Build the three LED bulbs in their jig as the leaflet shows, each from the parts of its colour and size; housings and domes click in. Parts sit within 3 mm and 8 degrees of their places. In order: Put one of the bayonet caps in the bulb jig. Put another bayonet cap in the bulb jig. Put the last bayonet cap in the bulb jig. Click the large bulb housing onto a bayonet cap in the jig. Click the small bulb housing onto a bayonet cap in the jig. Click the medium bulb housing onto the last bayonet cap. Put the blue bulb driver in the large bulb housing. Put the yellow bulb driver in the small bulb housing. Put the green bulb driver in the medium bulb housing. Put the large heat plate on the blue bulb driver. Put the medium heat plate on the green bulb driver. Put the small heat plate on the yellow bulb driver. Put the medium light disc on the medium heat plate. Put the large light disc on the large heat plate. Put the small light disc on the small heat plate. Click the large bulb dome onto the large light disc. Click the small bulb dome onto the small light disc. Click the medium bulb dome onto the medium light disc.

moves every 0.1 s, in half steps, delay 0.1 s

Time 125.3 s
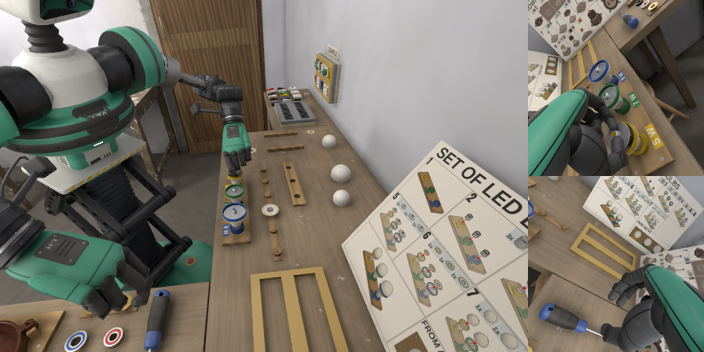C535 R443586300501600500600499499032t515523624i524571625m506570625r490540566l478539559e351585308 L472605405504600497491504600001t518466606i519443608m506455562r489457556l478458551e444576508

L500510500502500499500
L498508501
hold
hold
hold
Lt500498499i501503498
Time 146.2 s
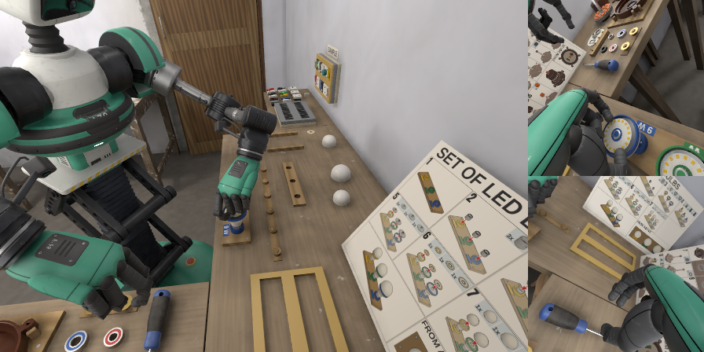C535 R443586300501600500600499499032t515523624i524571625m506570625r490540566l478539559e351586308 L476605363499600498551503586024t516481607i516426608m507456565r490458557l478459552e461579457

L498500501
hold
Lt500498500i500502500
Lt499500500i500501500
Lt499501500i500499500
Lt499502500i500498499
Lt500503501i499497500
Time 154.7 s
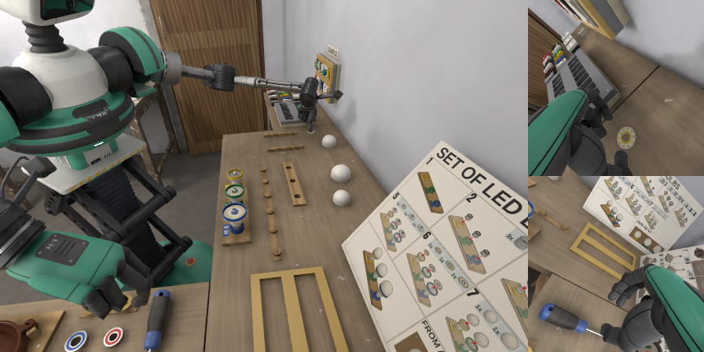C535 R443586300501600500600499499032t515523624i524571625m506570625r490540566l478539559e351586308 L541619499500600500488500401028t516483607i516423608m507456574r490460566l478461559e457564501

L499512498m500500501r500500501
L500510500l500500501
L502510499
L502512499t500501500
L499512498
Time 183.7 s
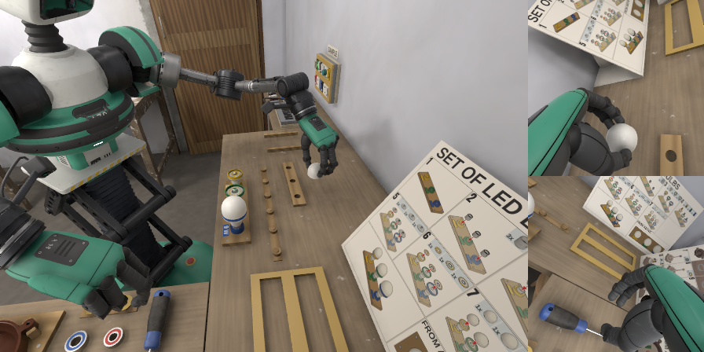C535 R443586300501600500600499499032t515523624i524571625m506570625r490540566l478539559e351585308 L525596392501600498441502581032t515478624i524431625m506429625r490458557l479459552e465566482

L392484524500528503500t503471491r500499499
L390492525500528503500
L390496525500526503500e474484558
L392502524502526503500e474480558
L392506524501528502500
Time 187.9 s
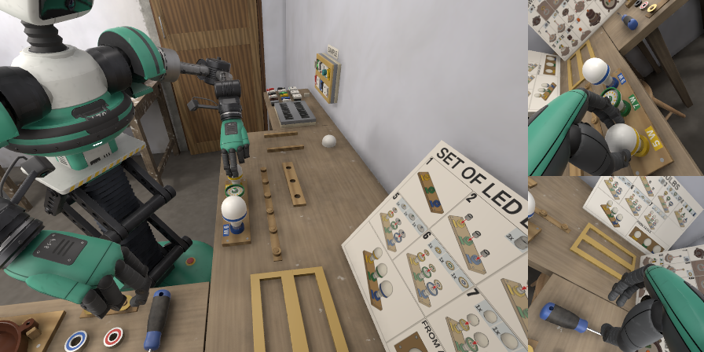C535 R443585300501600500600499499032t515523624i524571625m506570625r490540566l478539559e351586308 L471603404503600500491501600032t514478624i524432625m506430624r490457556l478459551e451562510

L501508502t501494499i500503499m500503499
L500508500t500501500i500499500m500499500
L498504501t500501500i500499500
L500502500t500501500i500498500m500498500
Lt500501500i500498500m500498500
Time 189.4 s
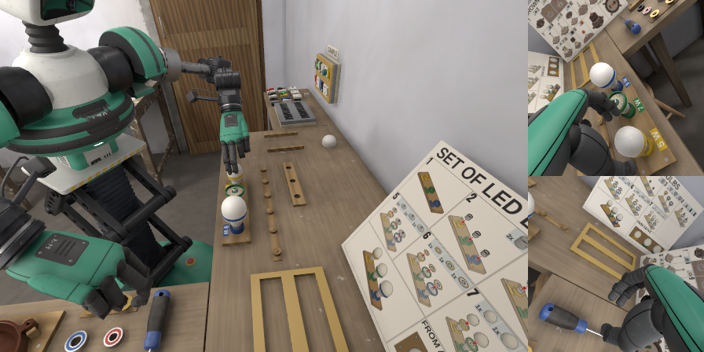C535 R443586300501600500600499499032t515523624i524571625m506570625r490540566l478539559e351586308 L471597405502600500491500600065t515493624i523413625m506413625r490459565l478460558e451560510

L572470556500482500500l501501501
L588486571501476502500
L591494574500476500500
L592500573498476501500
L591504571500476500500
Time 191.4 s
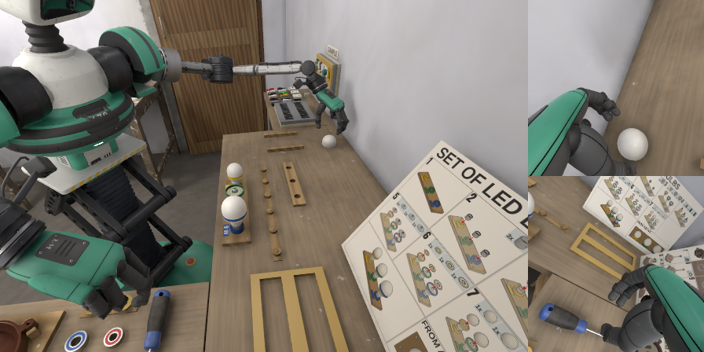C535 R443586300500600500600499499032t515523624i524571625m506570625r490540566l478539559e351585308 L554606469499600499421500562066t515494624i523413625m506412625r490460566l479461560e455559506

L504504502502498499500
hold
hold
L498508501
L498518501
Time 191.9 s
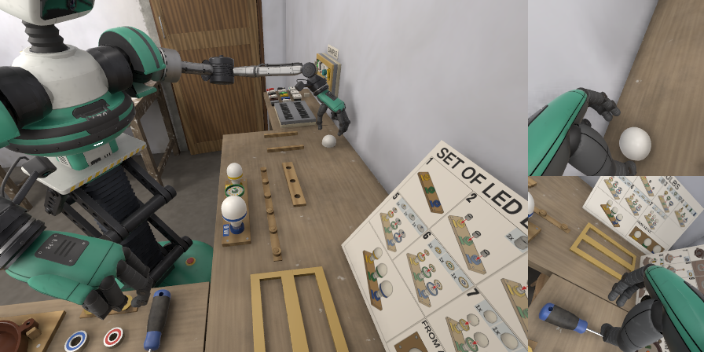C535 R443586300501600500600499499032t515523624i524571625m506570625r490540566l478539559e351585308 L555607469500600499420500560066t515494624i523413625m506412625r490460566l479461560e456559506

L499528498
L499534498
L499536498500498500500
L500530500
L500520500
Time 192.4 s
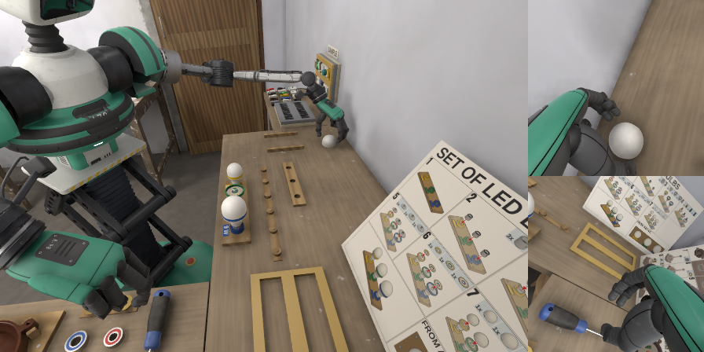C535 R443586300501600500600499499032t515523624i524571625m506570625r490540566l478539559e351585308 L555615469500600499420500560066t515494624i523413625m506412625r490460566l479461560e455562505

L498512501
L498506501
hold
L500500500
hold
Lt500496500i500504500m500503500
Lt500494500i500506500m500505500
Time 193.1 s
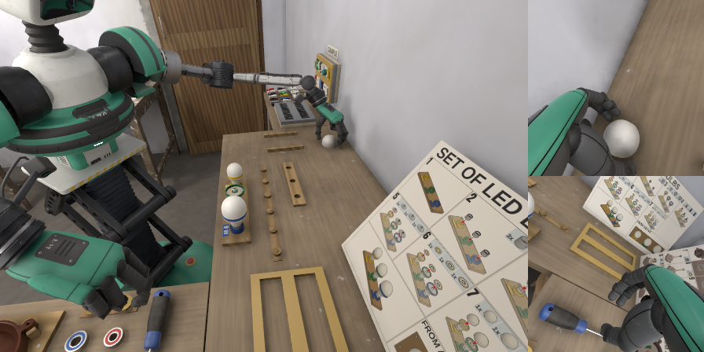C535 R443586300501600500600499499032t515523624i524571625m506570625r490540566l478539559e351585308 L555618469500600499420501560066t515494624i523413625m506412625r490460566l479461560e455563504

Lt500494500m500505500
Lt500495500i500505500m500505500
Lt500495500i500505500m500505500
Li500505500m500505500
Lt500496500i500505500m500505500
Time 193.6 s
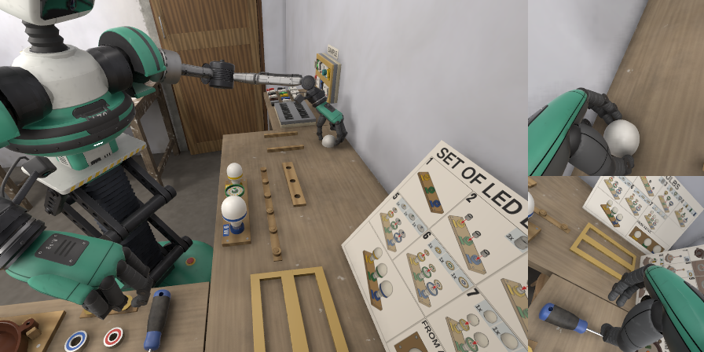C535 R443586300501600500600499499032t515523624i524571625m506570625r490540566l478539559e351585308 L555617469500600499420501560049t515485624i523422625m506420625r490460566l479461560e455563504

Lt500496500i500504500m500505500
Lt500501500i500505500m500505500
Lt501494500i500502500m500502500
Lt501481497i500507499m500507498r500500497l500499498
Lt503469493i499511498m500511496l500500497
L500498500t503469491i499514497m500514495r500500497l501500497
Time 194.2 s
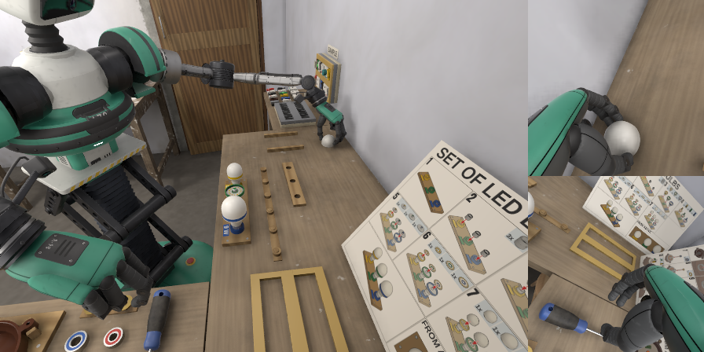C535 R443586300501600500600499499032t515523624i524571625m506570625r490540566l478539559e351585308 L555617469500600499420501560042t515482624i524426625m506425625r490460565l479461559e455563504

L500488500t502468491i498517496m499517495r500500497l501500497
L499474498r500500497
L493454491500502500500t502470491i498517496r500500497l500500498
L482438481498504501500r500500497l500500498
L465432461498506501500
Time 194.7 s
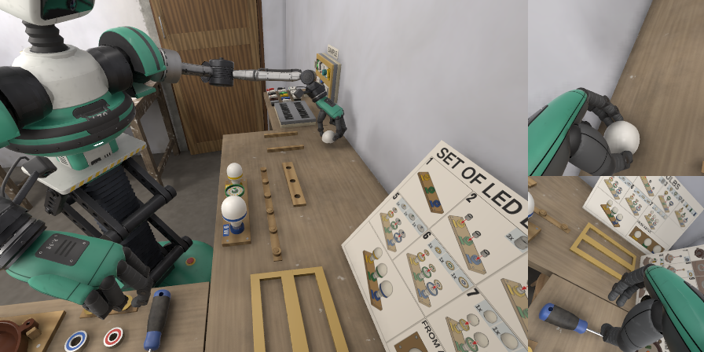C535 R443586300500600500600500499032t515523624i524571625m506570625r490540566l478539559e351585308 L554611468500600499420500561039t515481624i523427625m506426625r490460560l479461555e455561506

L447434445500506500500t502469491r500499497l500499498e481464538
L433444430500506500500e478466537
L427454423
L423466418498504501500r499499499l500499499
L423474418498506501500
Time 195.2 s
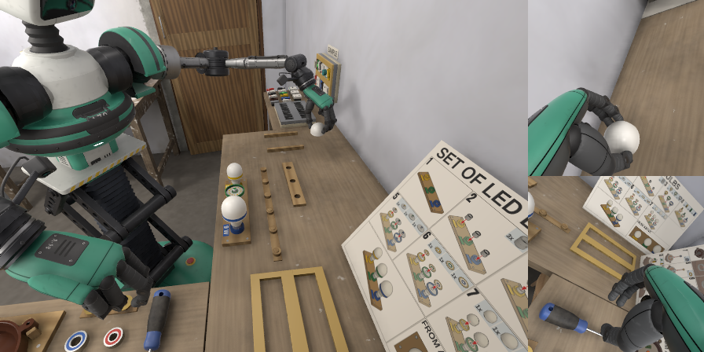C535 R443586300500600500600500499032t515523624i524571625m506570625r490540566l478539559e351586308 L540597454500600499423501564039t515481624i523427625m506426625r490459557l479460552e450554514

L422478416498506501500
L422482416498506501500r500499499l500499499
L422486416498506501500
L421490415498506501500
L421492415500506500500
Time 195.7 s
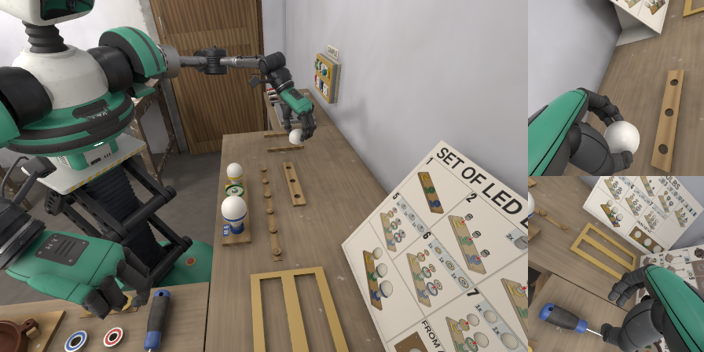C535 R443586300500600500600500499032t515523624i524571625m506570625r490540566l478539559e351586308 L517591430500600498426501568039t515481624i523427625m506426625r490458556l478458551e449553515

L421494415500506500500
L422496416
L422498416498504501500e525528460
L422502416500506503500e527530451
L421504415500506503500e528534442
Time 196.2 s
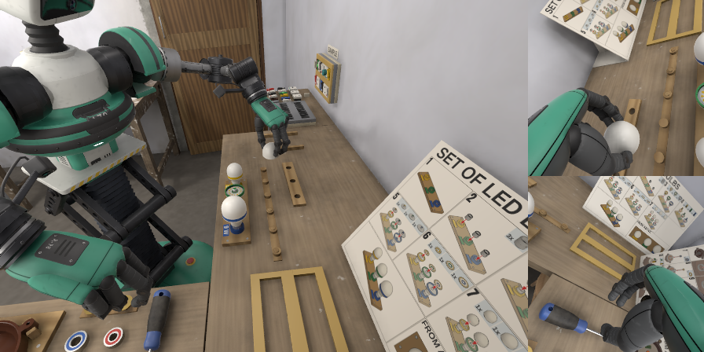C535 R443586300500600500600500499032t515523624i524571625m506570625r490540566l478539559e351586308 L497591408500600498429501571039t515481624i523427625m506426625r490458556l478458551e454559508

L419508416500506500500
L424512419500506500500
L435514429500506500500
L446516443500506500500
L462514461
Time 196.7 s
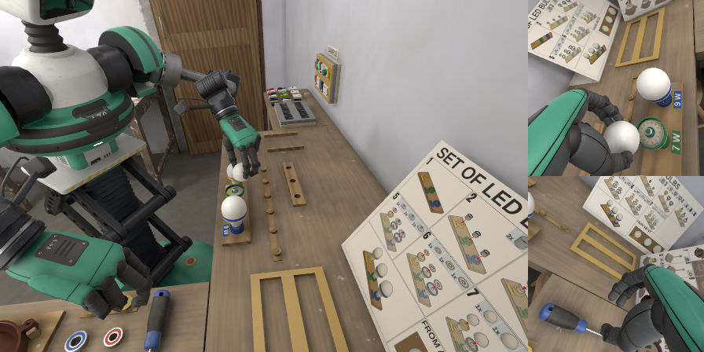C535 R443586300500600500600500499032t515523624i524571625m506570625r490540566l478539559e351585308 L478594388500600499433501574039t515481624i524427625m506426625r490458556l478458551e460569491

L476512476498502501500
L489506489
hold
Lt501469491m500516495r500499500
hold
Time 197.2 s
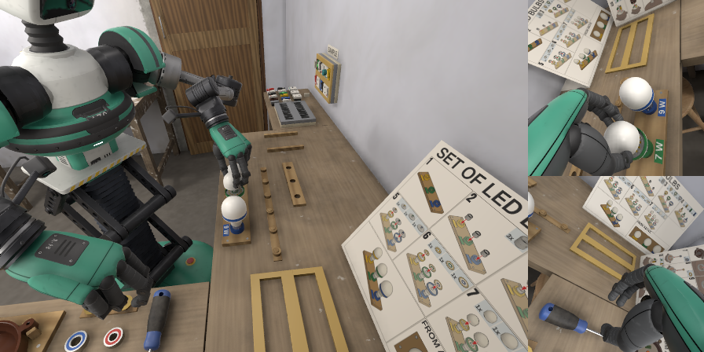C535 R443586300501600500600499499032t515523624i524571625m506570625r490540566l478539559e351585308 L473596384499600498434501575039t515481624i524427625m506426625r490458556l478458551e461572485

hold
L498504501502500496500
L498510501502500493500
L498510501
L500510500
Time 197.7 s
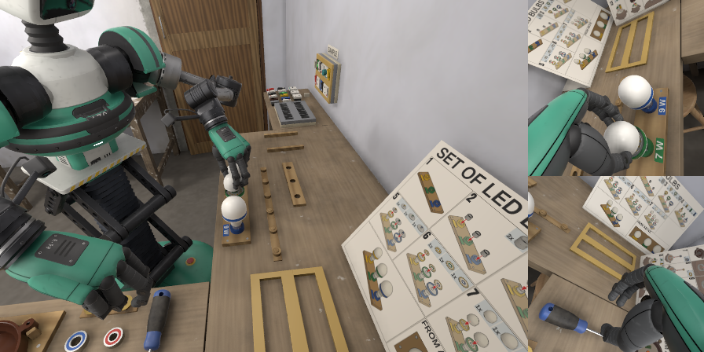C535 R443586300501600500600499499032t515523624i524571625m506570625r490540566l478539559e351585308 L473597384502600499434502575039t514481624i524427625m506425625r490457556l478458551e461572485

L500510500
L500510500
L498508501
L498508501
L500510500
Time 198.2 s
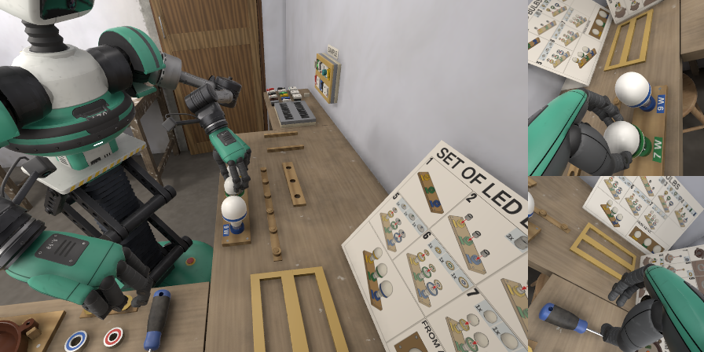C535 R443586300501600500600499499032t515523624i524571625m506570625r490540566l478539559e351585308 L473599384502600499434502575039t514481624i524427625m506425625r490457556l478458551e460573486

L500510500
hold
L500500500
hold
hold
hold
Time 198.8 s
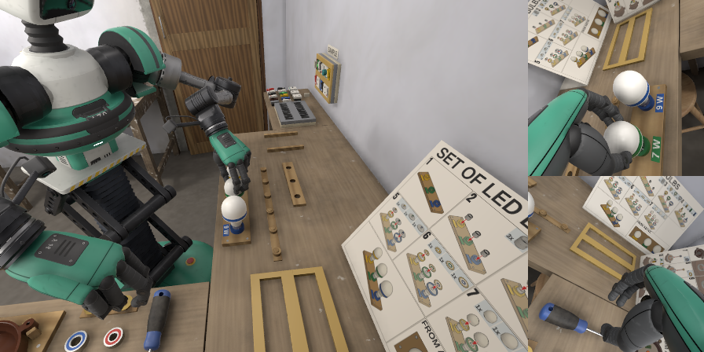C535 R443586300501600500600499499032t515523624i524571625m506570625r490540566l478539559e351585308 L473601384502600499434502575039t514481624i524427625m506425625r490457556l478458551e460573486

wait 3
L501504502
L501510502
L500516500
L500518500
L500520503
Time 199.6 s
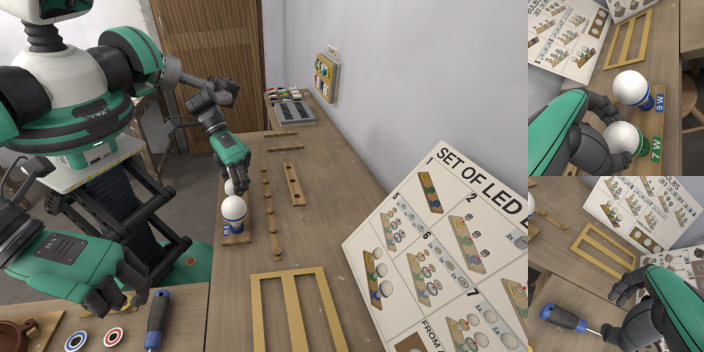C535 R443585300501600500600499499032t515523624i524571625m506570625r490540566l478539559e351585308 L473601384503600498434503575039t514481624i524427625m506425625r490457556l478458551e459574486

L500522503
L501524502t504469491
hold
L501524502
hold
hold
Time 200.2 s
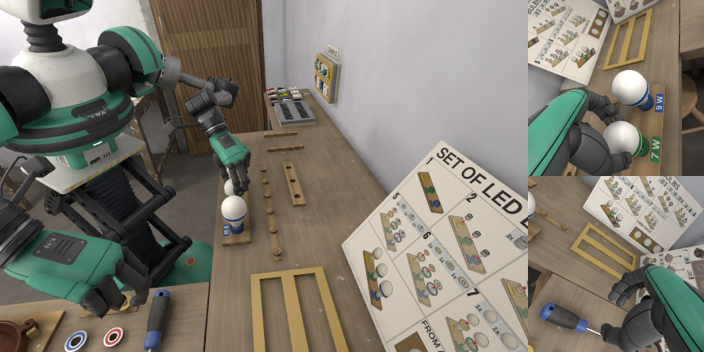C535 R443585301501600500600499499032t515523624i524571625m506570625r490540566l478539559e351585308 L473601384503600498434503575039t514481624i524428625m506426625r490457556l478458551e459574486

L503506500t502480496i499509498m500510497
L501508502t500497500i500502500m500502500
L500508500t500501500i500499500m500499500
L498504501t500501500i500498500m500498500
L500502500t500501500i500498500m500498500
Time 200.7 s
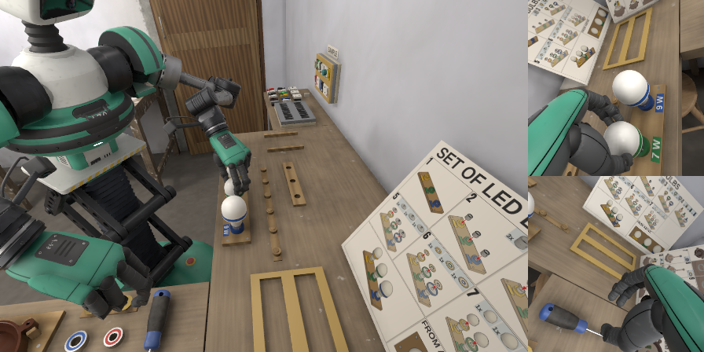C535 R443586300501600500600499499032t515523624i524571625m506570625r490540566l478539559e351585308 L473601384502600499434502575043t514484624i524426625m506424625r490457556l478458551e460574486

L500500500t500501500i500498500m500498500
Lt500506500i500493500m500493500r500502502l500501502
Lt501510500i500488500m500490500r500503504l500501503
Li500491500m500493500r500502507l501502506
Lt501503500i500496500m500498500l501501504
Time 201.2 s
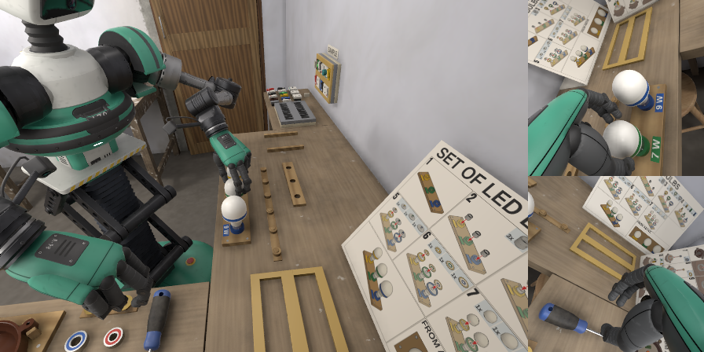C535 R443586300501600500600499499032t515523624i524571625m506570625r490540566l478539559e351585308 L473601384502600499434502575056t514489624i524418625m506417625r490459558l478459552e460574486

L500498500r500500503
L500488500r500500502l500500502
L500472500t500499500r500500502
L500452500r500500502l500500502
L500434503r500500502
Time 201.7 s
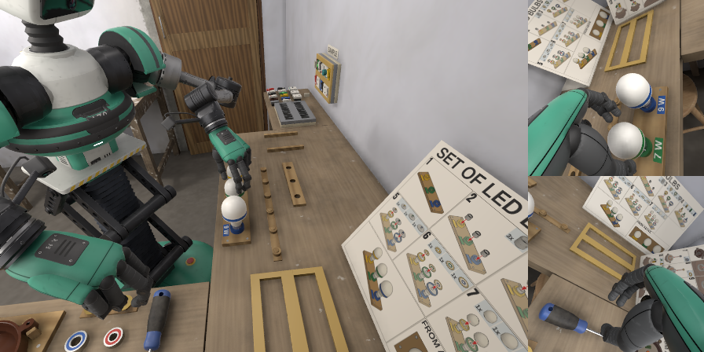C535 R443586300501600500600499499032t515523624i524571625m506570625r490540566l478539559e351585308 L473597384502600499434502575062t515492624i524414625m506415625r490460564l478460558e460573486

L503414513
L504406528l501501501
L507414555
L512434577
L511460583
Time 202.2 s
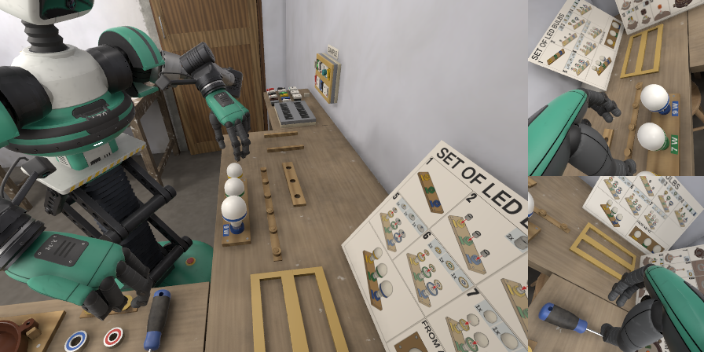C535 R443586300501600500600499499032t515523624i524571625m506570625r490540566l478539559e351585308 L474576392503600499434502575062t515492624i524414625m506415625r490460566l479461559e463566487

L509484574e469466580
L507500555
L508504537
L504506518
hold
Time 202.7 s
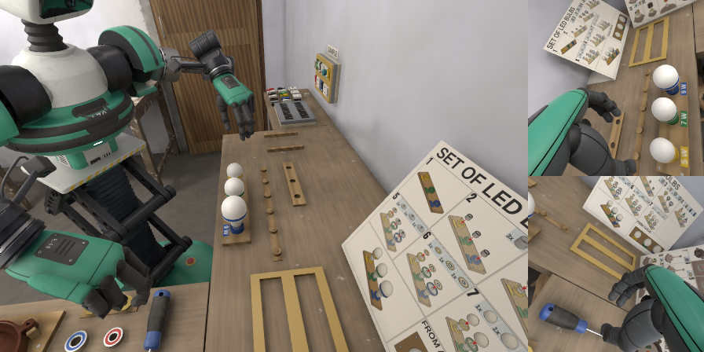C535 R443586300501600500600499499032t515523624i524571625m506570625r490540566l478539559e351585308 L476573407502600499434502575062t515492624i524414625m506415625r490460566l479461559e457558504

hold
hold
hold
hold
hold
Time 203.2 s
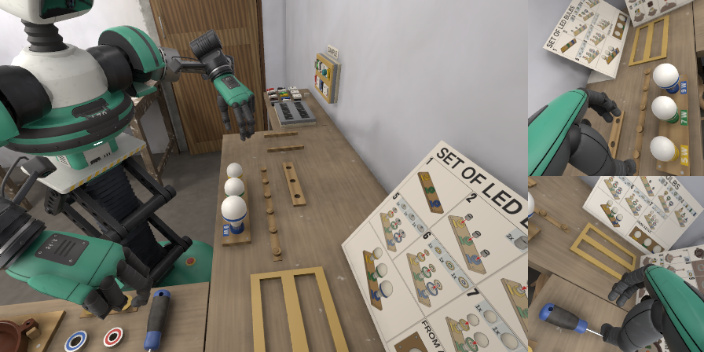C535 R443586300501600500600499499032t515523624i524571625m506570625r490540566l478539559e351585308 L476574407502600499434502575062t515492624i524414625m506415625r490460566l479461559e456558505

hold
hold
hold
hold
hold
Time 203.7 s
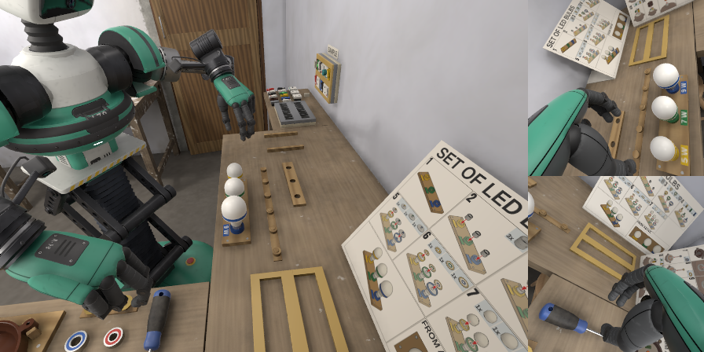C535 R443586300501600500600499499032t515523624i524571625m506570625r490540566l478539559e351585308 L476574407502600499434502575062t515492624i524414625m506415625r490460566l479461559e456558505

done
